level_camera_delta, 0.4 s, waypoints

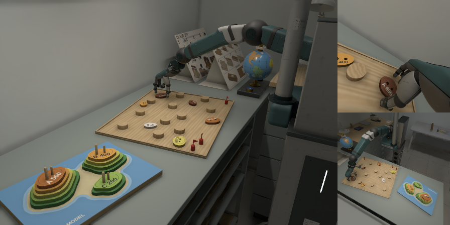R -22 511 1400, -5 100 -6, -72 1 70, 45, tips 15 6 124, 15 88 126, 6 44 74. Base. Camera 541, 1 40 91, 100 -3 0

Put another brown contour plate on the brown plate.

R499510499500500501499t500503500i500498500m500500500 B500500500
